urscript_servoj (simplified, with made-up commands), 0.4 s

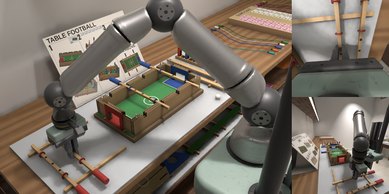R joints -21 43 31 91 -27 53 63, 460 383 42, 0 0 -100, 2 100 0, 9. Torso joints 430. Base. Camera -188 711 715, 57 -59 -57, -74 -67 -4
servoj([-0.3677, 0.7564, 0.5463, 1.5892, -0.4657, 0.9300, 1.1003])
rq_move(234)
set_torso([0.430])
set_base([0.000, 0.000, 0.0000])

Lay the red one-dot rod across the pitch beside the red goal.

servoj([-0.1741, 0.5779, 0.6227, 1.7412, -0.4042, 0.9565, 0.9822])
rq_move(255)
